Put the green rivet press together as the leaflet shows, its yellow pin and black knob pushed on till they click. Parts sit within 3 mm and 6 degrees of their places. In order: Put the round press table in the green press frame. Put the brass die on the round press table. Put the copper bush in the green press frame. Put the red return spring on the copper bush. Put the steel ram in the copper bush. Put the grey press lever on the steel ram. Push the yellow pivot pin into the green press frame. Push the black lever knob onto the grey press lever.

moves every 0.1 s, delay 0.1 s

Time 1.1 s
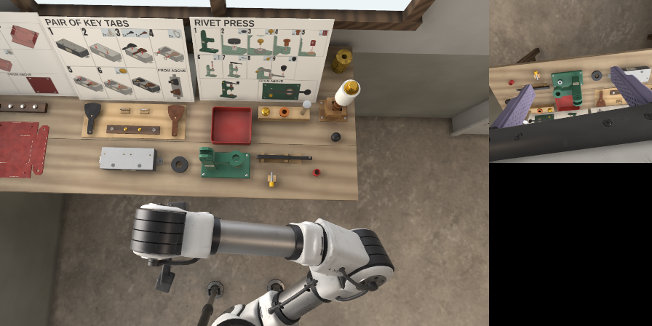C580 R472666242501600500400501492110e551645227

hold
B500500498
B500500492
B500500484
B500500475
B500500467
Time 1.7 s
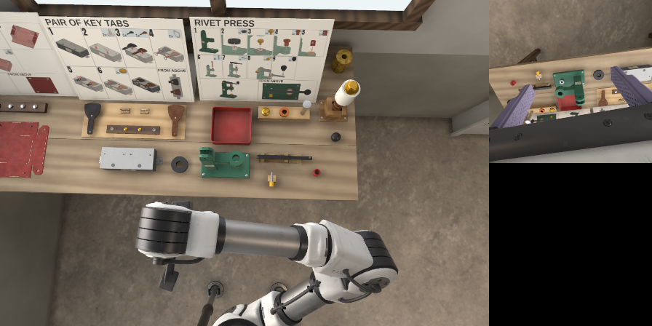C580 R475666243501600500400501495110e556645225

B500500460
B500500453
B500500446
B500500440
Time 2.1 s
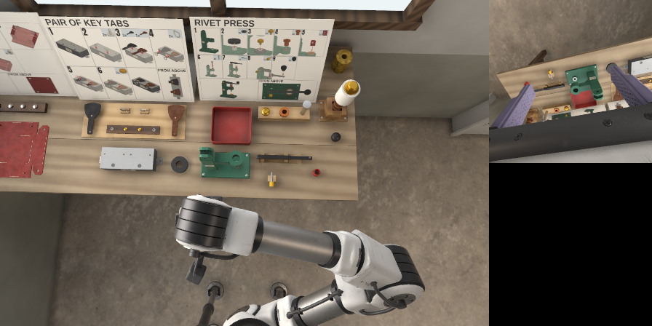C580 R491666245501600500400501507110e570645216

B500500434
B500500430
B500500426
B500500423
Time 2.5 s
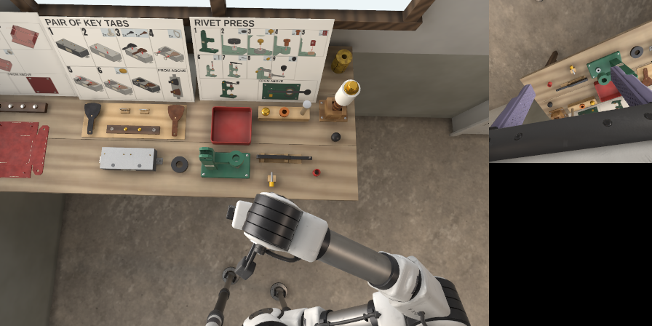C580 R517666244501600500404501527110e589645200

B500500420
B500500419
B500500418
B500500419
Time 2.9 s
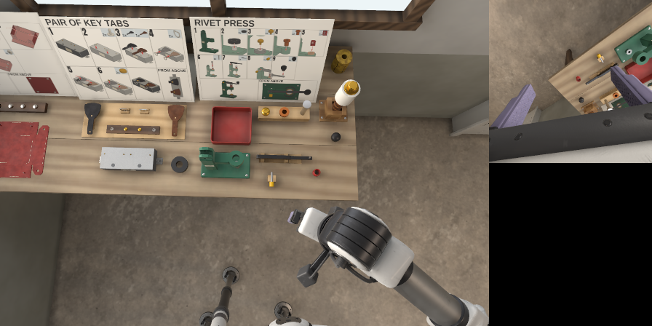C580 R546666237501600500413501549110e606645176

B500500420
B500500422
B500500424
B500500428
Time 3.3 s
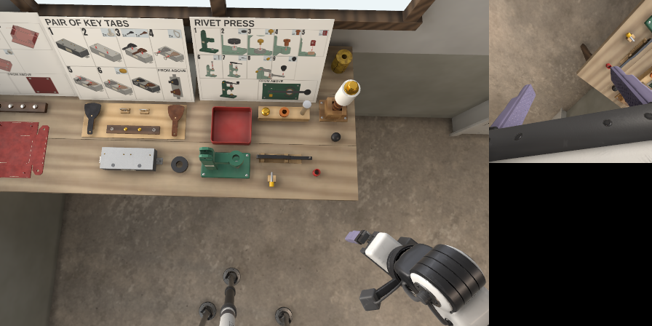C580 R572666223501600499427501568110e616645150

B500500432
B500500437
B500500443
B500500450
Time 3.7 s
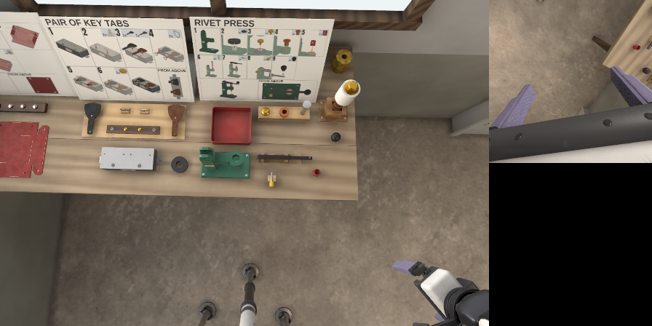C580 R592666206500600499442501581110e620645128

B500500457
B500500464
B500500472
B500500480
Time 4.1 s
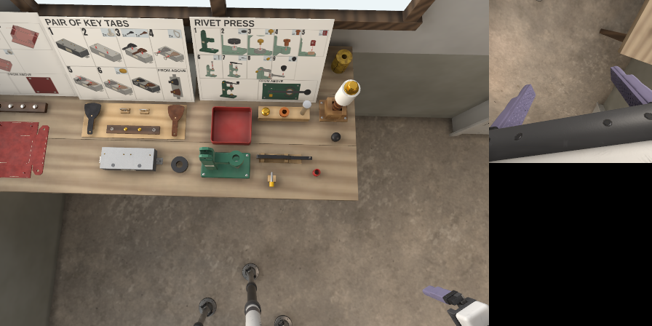C580 R602666194500600499452501588110e620645114

B500500488
hold
hold
R495503503501501500461
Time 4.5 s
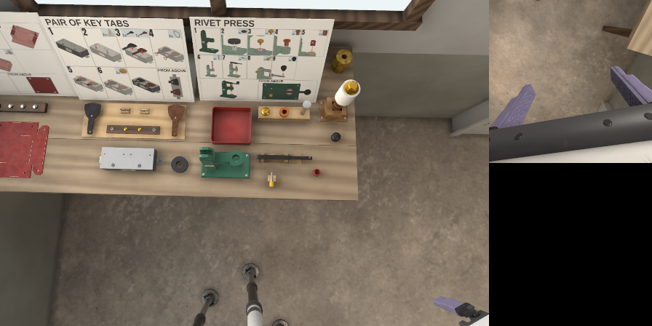C580 R604666191500600499455501589110e620645112

R488506505501503501500
R478512510502507501500e500497503
R468517515504509502500e508503511
R460521518505511502500e518511522
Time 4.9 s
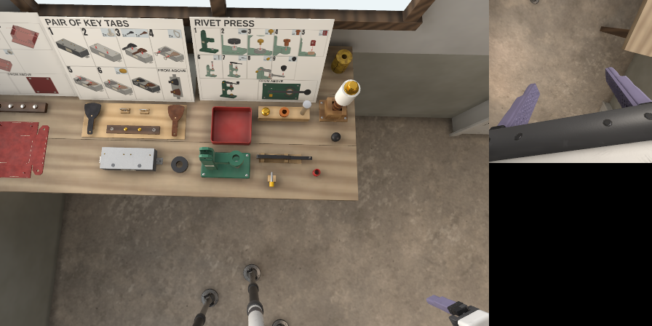C580 R597670195500600502461498592082e621645114

R456523520505513503500e523515531
R454524521505513504500e522514538
R453524521506513504500e520512543
R454524521506513504500e517511548
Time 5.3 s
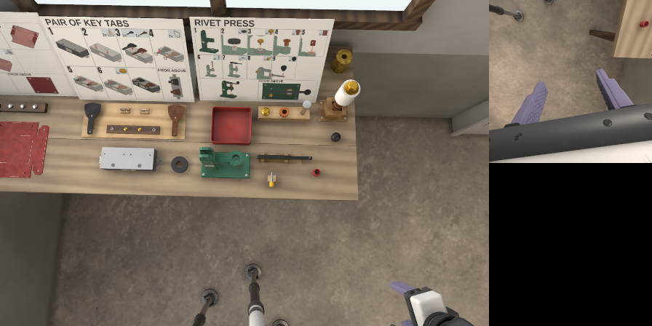C580 R578679203497599510479490597071e630650130

R454524521505513504500e513510553
R454524521505513505500e509511558
R453524522505513505500e504509561
R454524522505513505500e499509563
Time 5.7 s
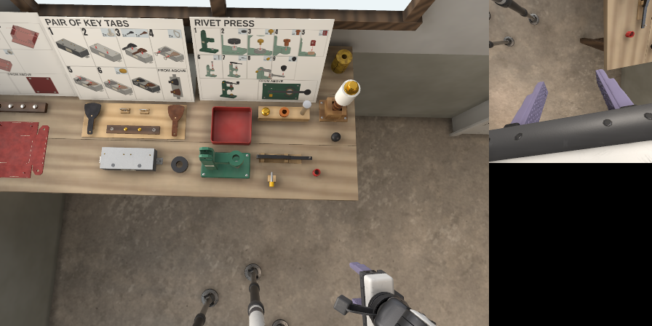C580 R558690212494598518499482598071e633653154

R454524521505513505500e493510565
R454523522506513506500e488513567
R454523522505512506500e482516568
R454523523505512506500e476520568
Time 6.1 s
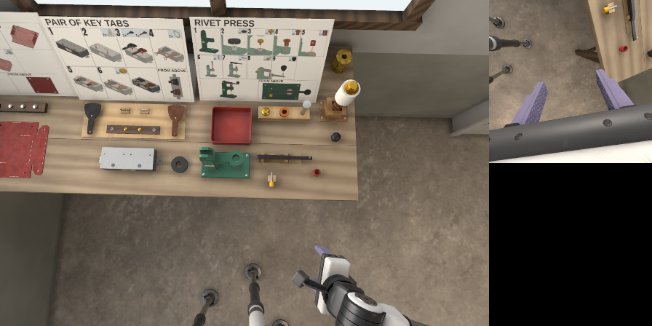C580 R539700221491596527519475595071e627658182

R454523523505512506500e471522565
R454523523505513507500e467511553
R454523524505513507500e465507546
R454523524505512507500e462511544
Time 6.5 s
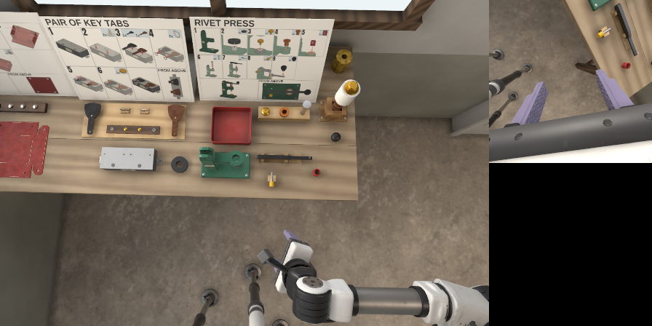C580 R519710231489593535538472588071e613663205

R454523524505512508500e461510539
R454523525505512508500e460506533
R454523525504512508500
R454523524504512508500
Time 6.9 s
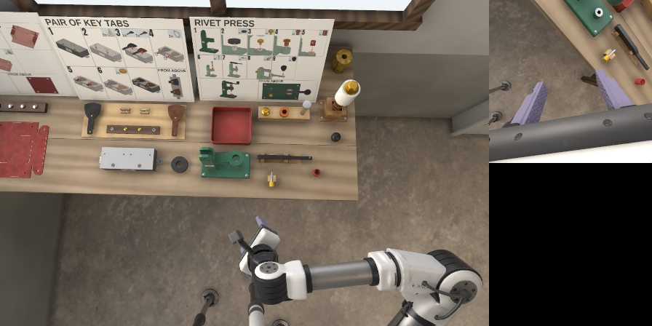C580 R499720240486589543556472578071e596667220

R455523525504511508500
R455523525505511509500
R455523525505511509500
R455523525504511509500
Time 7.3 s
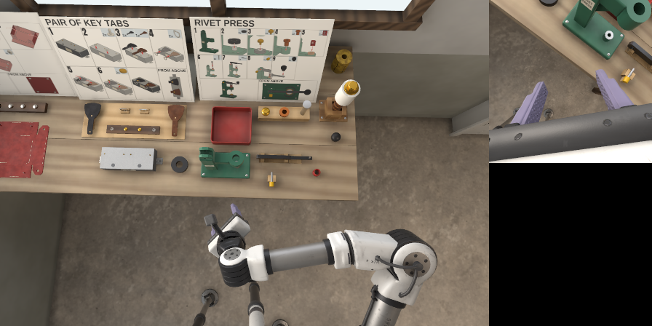C580 R480730250483585550571476566071e577672230

R456523527504511509500
R459524530504511510500
R461525534504511511500
R465526537504511511500
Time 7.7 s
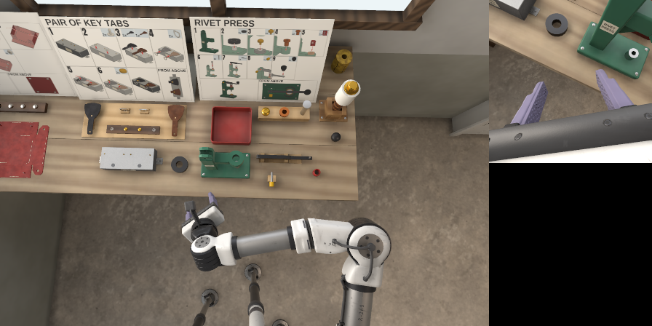C580 R461740261480580557584483552071e561682235

R469526539504511510500e470521504
R474525540504510510500e475519502
R478523539503509510500
R485518532502507508500
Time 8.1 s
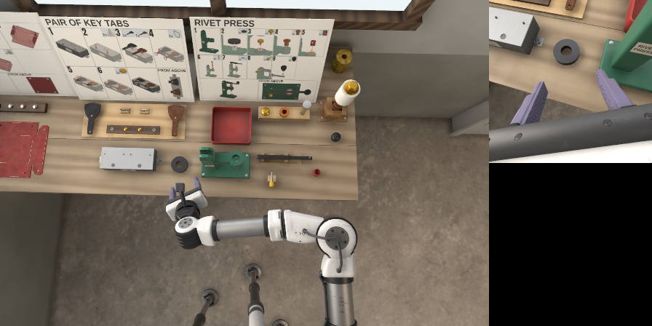C580 R448751277478574564592494538071e549692236

R491512522502505505500
R496507512
R499503506501501501500
hold
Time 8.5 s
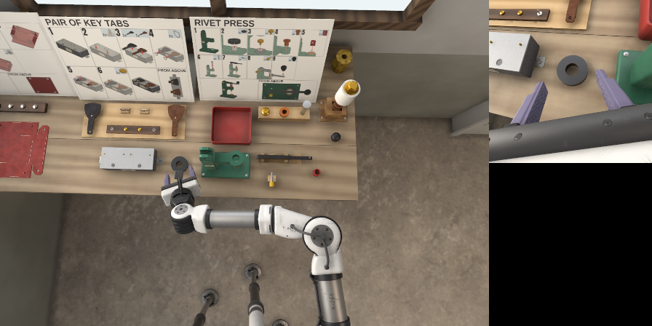C580 R445756285478571567595500532071e546696236

hold
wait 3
R501500501
hold
R501500500
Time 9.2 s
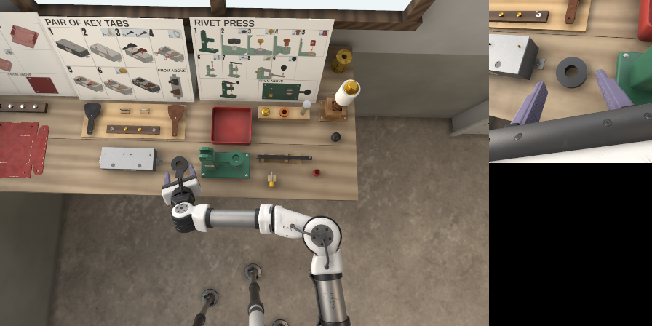C580 R445756285477571567595500532071e546696236

hold
hold
R499503503
R498507507
R496513511
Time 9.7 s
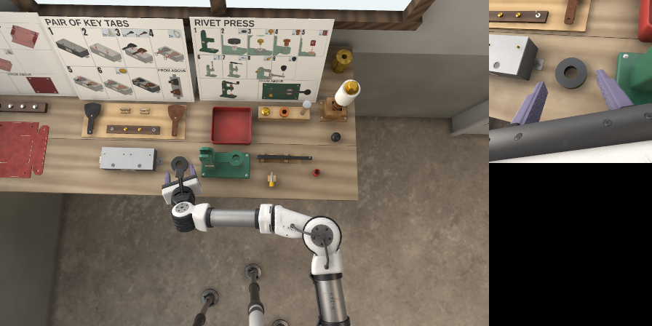C580 R444758286477571567595500532071e546697236

R495516515
R494516515
R495514514
R497510510
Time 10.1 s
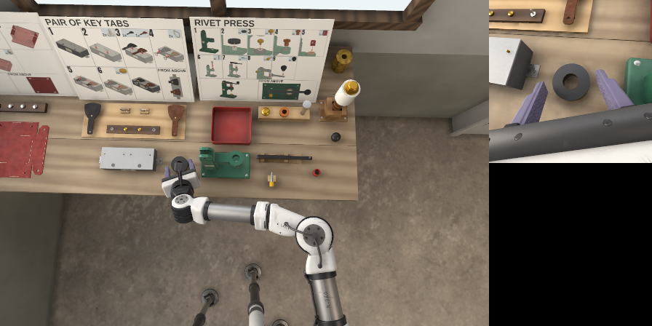C580 R442764292477571567595500532071e542701235

R498507507
hold
hold
hold
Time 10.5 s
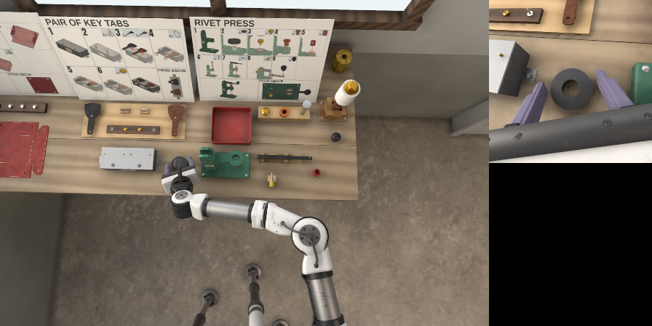C580 R442766294477571567595500532071e541703235

R500500500501500500460
R500500500501500500460
R500500500500500500460
hold
hold
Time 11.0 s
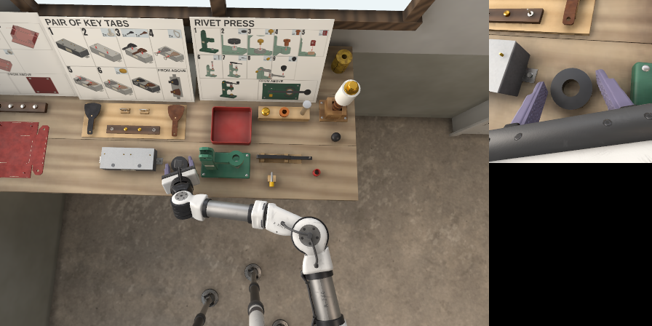C580 R442766294477571567595500532069e541703235

R500500500500500500460
R500500500500500500490
R500500500500500500490
R500500500500500500490
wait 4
R500494500
R501487498
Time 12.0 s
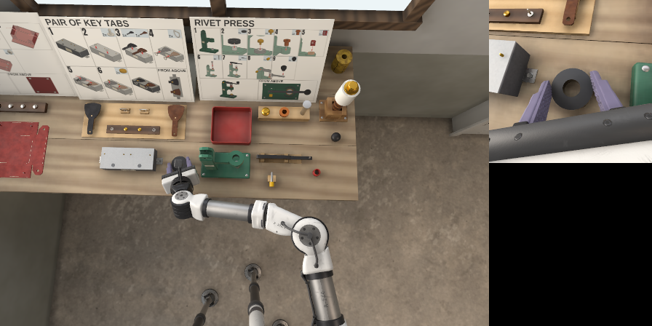C580 R442766294477571567595500532056e541702235

R506480492500502501500
R513477484500504501500e514482502
R522476473499506501500
R530479465499507501500
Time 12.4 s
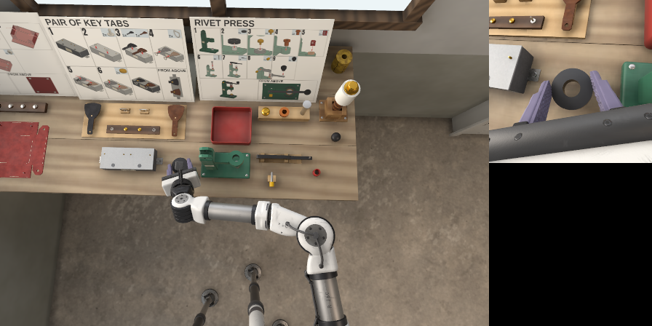C580 R445758289479570568596501529056e547696236

R533483463499508501500
R534487467499508501500
R534492477499508501500
R536498489500507501500
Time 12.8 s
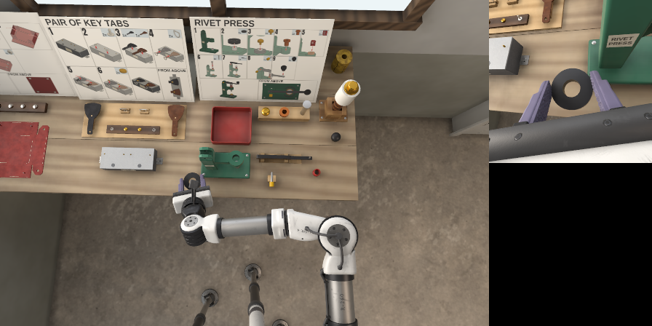C580 R459751275485571569598504518056e559692236

R543503501500508501500
R550506510500509501500e538498494
R551507515500509501500e539498492
R547506516500508501500e537500491
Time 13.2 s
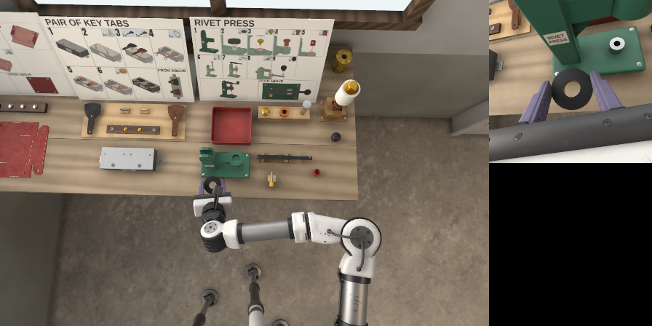C580 R478752277492571570600505506056e574692234

R536505513500506501500
R525503509500504501500
R513502504
R505500502500501500500
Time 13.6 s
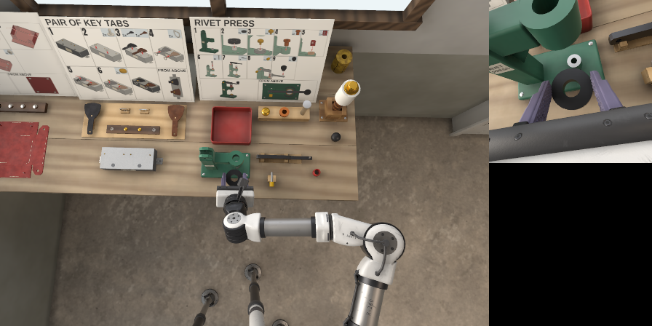C580 R492754282496571571600507498056e583693231

hold
R500500500
hold
hold
R500500504
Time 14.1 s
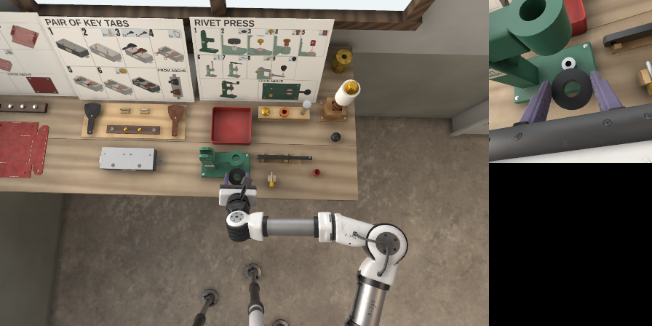C580 R493754282497571571600507498056e583693231

R500500510501500500500
R500501517
R500501522
R501501521501501500500
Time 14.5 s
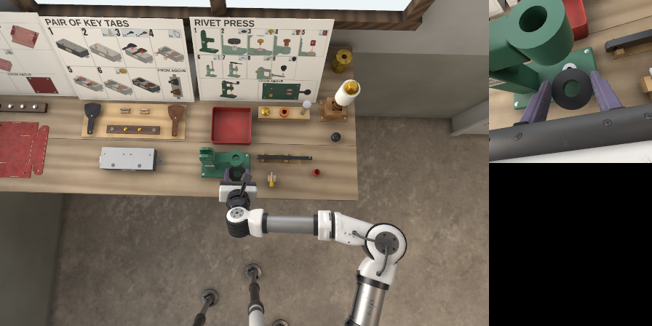C580 R493755287497570571600507498056e582694232

R500500517
R500500510
R500499505
hold
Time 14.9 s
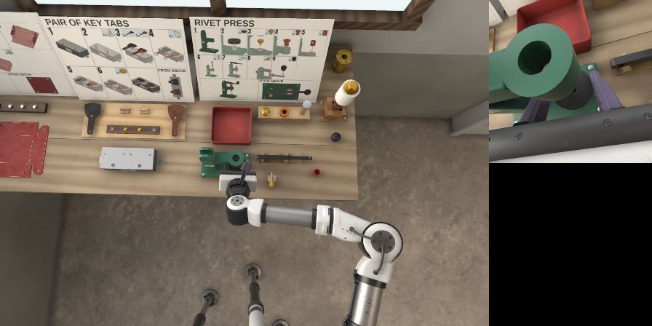C580 R493755293497570572600507497056e581695232

hold
hold
R500501499
R500503499
R500503499500500501500
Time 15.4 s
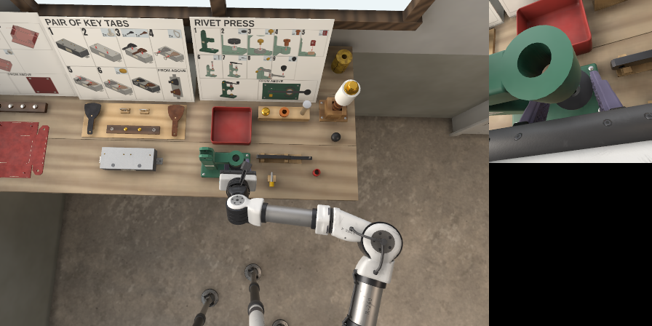C580 R493756293497570572600507497056e581695232

R500502500
R499502500
hold
R498500500
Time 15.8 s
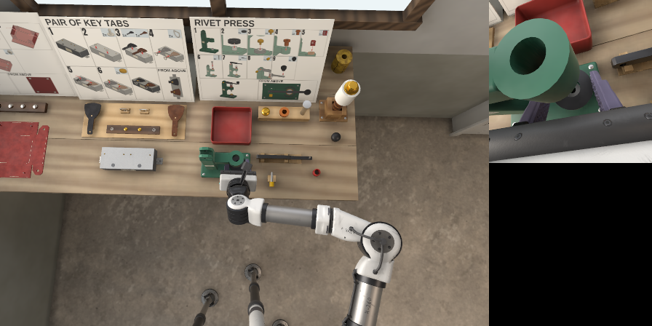C580 R493757293497570572600508497056e581696232

R498500500
R498500500500500499500
R498501500500500498500
R499503500500499497500
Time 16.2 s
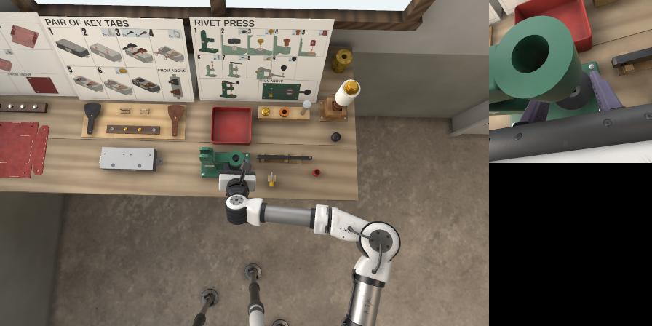C580 R492757294499570572600505497056e580696232

R499504500500499497500
R500504500500500497500
R500504500500500497500
R500505500
